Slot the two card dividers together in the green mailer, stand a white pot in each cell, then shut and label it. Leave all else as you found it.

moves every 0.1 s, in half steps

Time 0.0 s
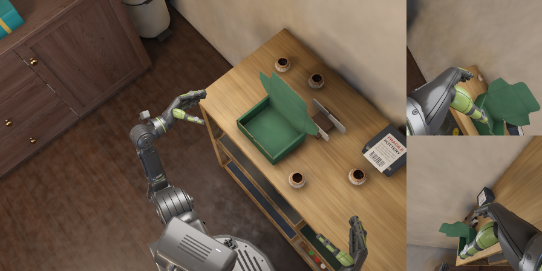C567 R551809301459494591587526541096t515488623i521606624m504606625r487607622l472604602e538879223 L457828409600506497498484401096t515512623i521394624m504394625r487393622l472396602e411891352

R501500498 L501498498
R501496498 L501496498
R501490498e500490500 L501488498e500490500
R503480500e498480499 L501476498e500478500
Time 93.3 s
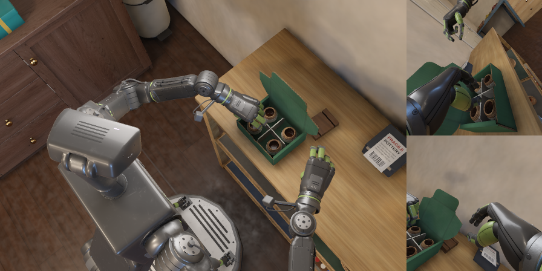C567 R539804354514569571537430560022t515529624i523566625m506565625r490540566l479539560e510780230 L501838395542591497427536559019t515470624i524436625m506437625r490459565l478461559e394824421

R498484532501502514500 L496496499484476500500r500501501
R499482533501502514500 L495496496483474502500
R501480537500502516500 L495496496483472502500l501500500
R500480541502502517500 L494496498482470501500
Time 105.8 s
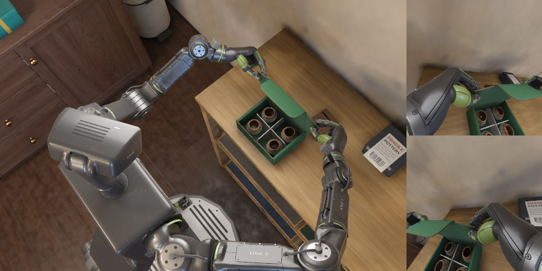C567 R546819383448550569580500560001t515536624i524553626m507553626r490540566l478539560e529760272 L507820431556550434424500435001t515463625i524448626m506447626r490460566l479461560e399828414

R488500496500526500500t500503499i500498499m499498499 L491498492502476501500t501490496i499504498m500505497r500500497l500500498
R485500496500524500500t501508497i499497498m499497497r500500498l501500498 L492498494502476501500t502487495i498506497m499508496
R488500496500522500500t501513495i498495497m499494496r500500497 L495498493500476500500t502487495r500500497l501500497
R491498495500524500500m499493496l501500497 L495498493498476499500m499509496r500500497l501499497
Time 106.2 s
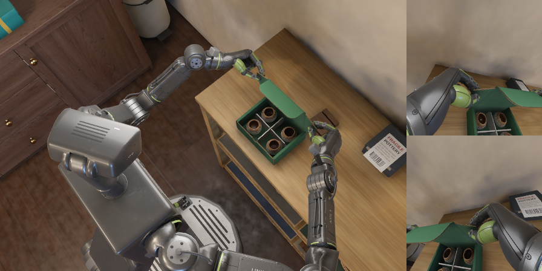C567 R544819382461550577589500545000t515538624i523551625m506553625r490540564l479539558e526777261 L506820430567551445437500423000t514461624i523449625m507447625r490460563l479461558e396833409

R493498497500524500500i499494498m499492496r500500497 L492500494500476500500
R489498494500530500500r500500497l501500498 L492500491500472500500r500500497l500500498
R485498493500538500500i499495498l501500498 L490500487500464500500r500500497l500500498
R481498492501540498500t502512496r500500497l500500498 L487500481503460500500e499522448
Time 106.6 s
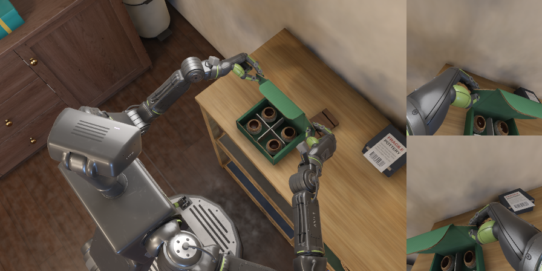C567 R543819381479551584597500524000t514538623i524550625m506553625r490540561l479539555e522791258 L505820429577550461455500411000t514461624i523449625m507446626r490460560l479460555e396838399

R475500493503540497500 L484500479503462500500m498511495r500499497l500499498e489516463
R471500495503534497500m499490495r500501497l500500498 L485502477501468498500e488512467
R468500495503528497500 L486504476501472496500e492512468
R466502498503522497500t503511496m499489494l500501498 L487504471503476497500t504488496i499504498m499512493r500499499l500499498e491510470
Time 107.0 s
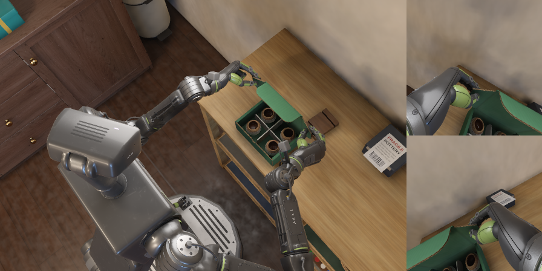C567 R539819379503549587600498498000t514539623i523550625m506555626r490541558l479539553e519800261 L502820425586549483479502402000t513460623i523449625m506445627r490459557l478459553e393841391

R462504500504520498500e485542529 L489506466501478498500e494510469
R461504504504520498500t504510497m500488494r499501499 L493508464500478497500e498508468
R459506506504522498500 L493510464500478497500r499499499e502508466
R460506509503522497500i498494498m500490496r500501499l500501499 L496510463501478498500e505508468
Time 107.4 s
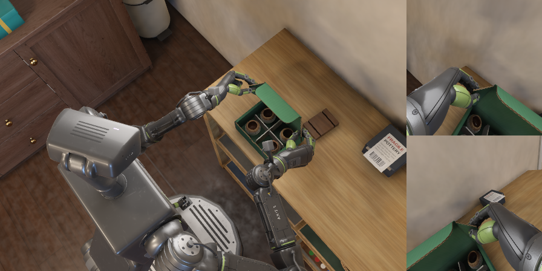C567 R534820377519546587598497481000t515539624i524552625m507552625r490541557l478540552e516808267 L499821420589546499497504400000t515461624i523448625m505447625r490458556l478458551e392843385

R460506511503522497500 L498512465501478498500i499506498m501509496r500499499e508506471
R463506514504522498500 L500512469500478497500e512502479
R467506515503520500500m499494496r499502499 L503510471500480497500e514500486
R472506516501516498500t501513495 L506510474501482498500e517500488
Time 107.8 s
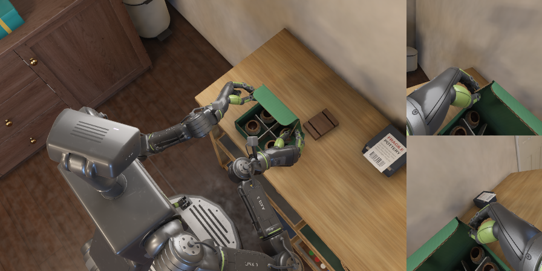C567 R528821378535544583593496463000t516537624i523553626m507551625r490542556l478541551e511816278 L499822414589543515514504401000t517461624i524447625m507448625r490457556l478458551e394843380

R475508515501514498500e473532543 L506510477501484498500e516500490
R473510514503510497500e468534533 L503512477501488498500t499487495e512500492
R474512513503508497500e469530526 L503514477501492498500e507500495
R472516509504504495500t499512496e466530514 L498518477503494497500e496500505
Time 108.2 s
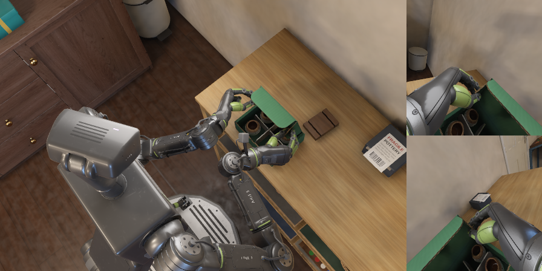C567 R525822379545540579588496452000t517538624i523554626m507552625r490543556l478541551e505823284 L499823411588540526526505404000t517462624i525446626m507448625r490457556l478458551e396843378

R471520505505502494500e459534500 L493524477505496494500e482502506
R470526502506500492500e456536490 L489530478506500492500
R472530500506496492500e457534483 L488532480506502492500
R474532500505494491500e458530479 L489536481505502494500
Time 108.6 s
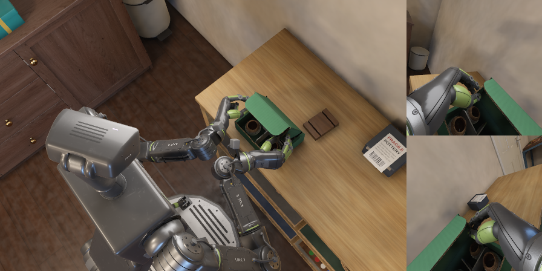C567 R521826376551533580585493448001t517537624i524555626m507552625r490543556l478541551e496830282 L496827408589532531530508405000t517462624i525445626m507448625r490457556l478458551e391844378

R479534501505494491500e468522479 L493536484507504495500
R482532503503492493500 L493536487507508495500
R486532504502490494500 L495536491505508497500
R488530506502488494500 L496532492504510498500
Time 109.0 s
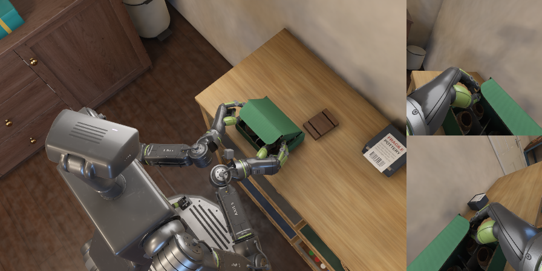C567 R519832374552526582585490449001t516537624i524555626m507552625r490543556l478541551e491833277 L493833406592525531530511405001t517462624i525445626m507448625r490457556l478458551e385844378

R488528506499486494500 L499530492504512501500t498487496m499507496
R489524507499486494500t499513495m499494497 L499528494504512501500
R489524507499486494500 L499526494504512501500
R491518508 L502522494
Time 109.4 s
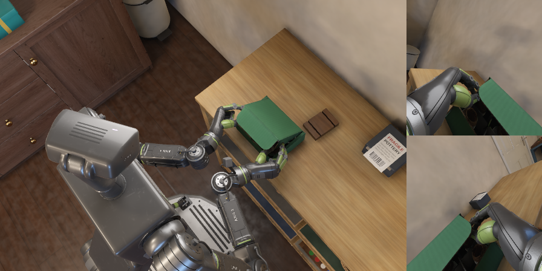C567 R517836373549521585587486453002t516537624i524555626m507552625r490543556l478541551e491833272 L492837405594521527524514404002t516463625i525445626m507448625r490457556l478458551e380844381

R494510511 L505514497500506503500
hold
hold
R495502509 Lt499487495i497508497
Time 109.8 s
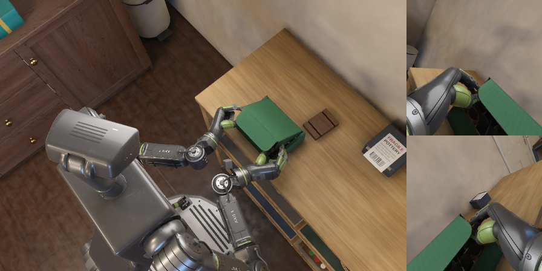C567 R517837373548521585588486454002t516537624i524555626m507552625r490543556l478541551e491833272 L492838405594521526524515404002t516463625i525444626m507448625r490457556l478458551e379844381

R496500505t499511496m499495498 L505506494t500494499i499504499m499503499
R496498505t499509497i499492497 L503506493t500501500i500499500m500499500
Rt499508497m499496498 L501508493t500503500i501498500m500497500
Rt499507498m499497499 L498506493t500505500i500497500m501495500
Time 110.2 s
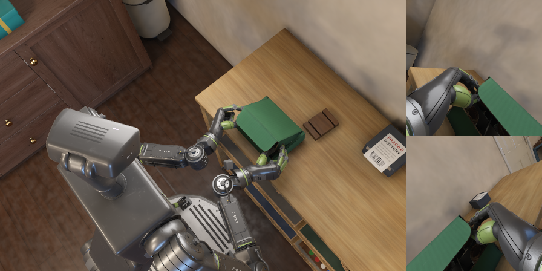C567 R518836372548522585588486455001t515537624i524555626m507552625r490543556l478541551e492832271 L492838404594521526523514404006t516464625i525441627m507446626r490457556l478458551e379844381

Ri498493498 L493504492500502503500t499513500i500487500m500486500r500502502l500501501
L481504485t499513500i499485499m500483500r500502506l501502505
Rt499507498m500498499 L467502484i499485498r500502505l500501504
Rr500500501 L451496497i497494497m499493499r499499505l501502504e456492510
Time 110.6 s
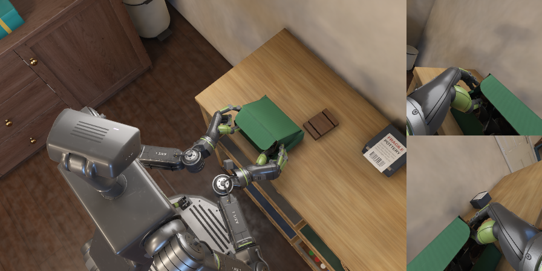C567 R517836373547522586588486455001t515536624i524554626m506551625r490543556l478541551e492832271 L488839401594522525522515404035t515477625i525425626m507429625r490459560l478460554e375844380

Rm500499500 L443492513502502501500i499502499m499498500r500500505l500501504e445486527
L450482529501510506500i499505500l501501504e441478547
Rt499507498 L466470539502520510500i500504501m500501500r500501503
Rr500499500l501500501 L487464538504528514500
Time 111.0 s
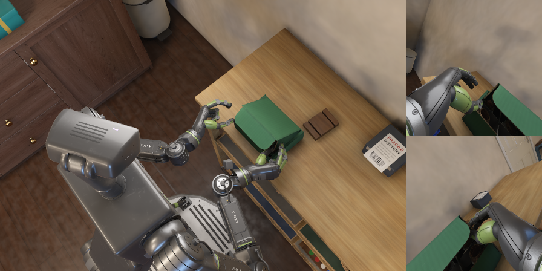C567 R517836373546522586589486456001t515536624i524554626m506552625r490543557l478541551e492832271 L478835406595526518514516402036t515478625i523427625m506427625r490460565l479461559e363839389

L504460534504532514500i500501500
L513458529506532515500
L516456521507532516500
L521454509510532516500
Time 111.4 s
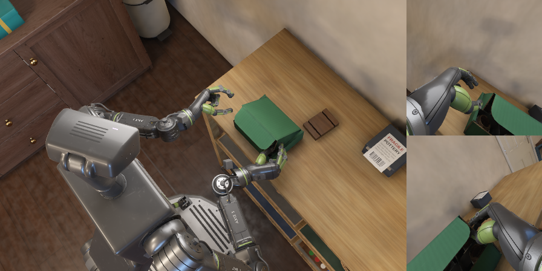C567 R517836373546522586589486456001t515536624i524554626m506552625r490542557l479541552e492832271 L480827411593537497488521403036t515478625i523428625m506428625r490460566l479461559e360830408

L524452499510530516500
L526452490512530517500e529448575
L528454484513530516500e536448570
L529462477512530517500
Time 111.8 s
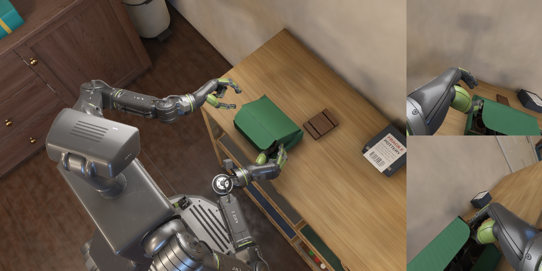C567 R517836373546522586589486456001t515536624i524554626m506551625r490542557l479541552e492832271 L485817409585549481464527411036t515478625i523428625m506428625r490460566l479461559e366819424

L528470471512528520500
L529478464514526521500
L531488458512526523500
L532496454511526524500
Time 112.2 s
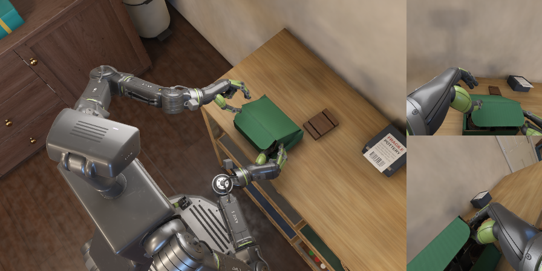C567 R517836373546522586589486456001t515536624i524554626m506551625r490542557l479541552e492832271 L491814402571564470443528423036t515478625i523428625m506428625r490460566l479461559e378812432

L531502453510524526500
L528504453510522526500
L525506456509520520500e565480506
L520516470508514512500
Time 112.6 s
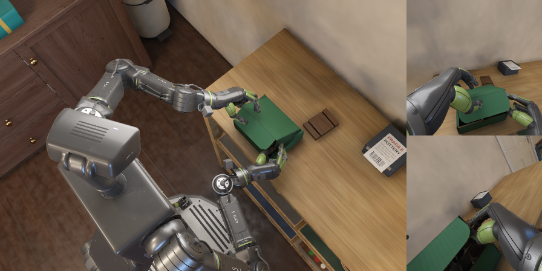C567 R517836373546522586589486456001t515536624i524554626m506551625r490542557l479541552e492832271 L497816392553578465427521436036t515478625i523428625m506428625r490460566l479461559e393808434

L514528483509508505500
L508536493508504496500
L503534500506500492500
L499520502504500495500
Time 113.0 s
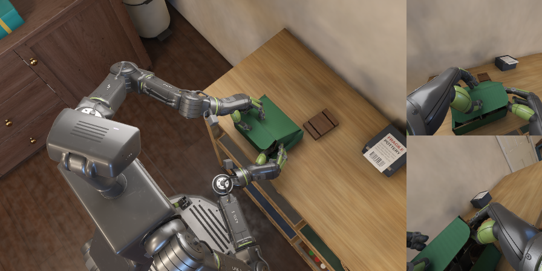C567 R517836373546522586589486456001t515536624i524554626m506551625r490542557l479541552e492832271 L499823390552579468424525440036t515478625i523428625m506428625r490460566l479461559e394811432

hold
L500500500
hold
hold
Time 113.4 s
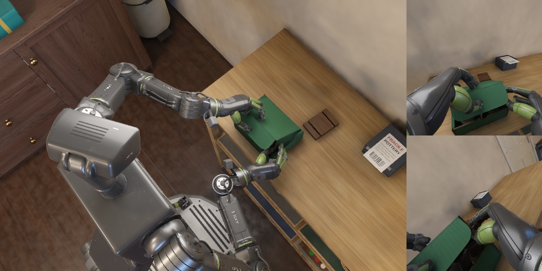C567 R517836373546522586589486456001t515536624i524554626m506551625r490542557l479541552e492832271 L499824390552579469424526440036t515479625i523428625m506428625r490460566l479461559e393812432

hold
Lt499499499
L501498498
hold
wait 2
